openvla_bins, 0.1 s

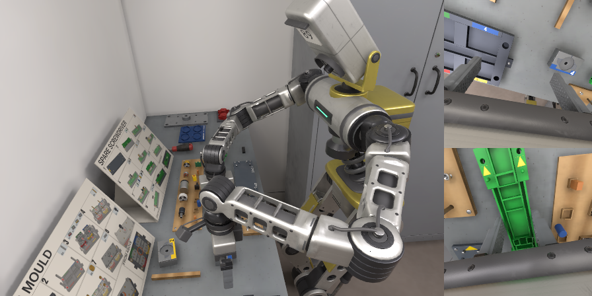R -12 197 1051, 7 85 53, -98 15 -11, 42. L 5 271 717, 7 85 52, -14 -51 85, 110. Base. Camera 758, -7 -85 -52

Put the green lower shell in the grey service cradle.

130 117 129 128 129 129 87 128 128 128 128 128 128 255 128 128 128
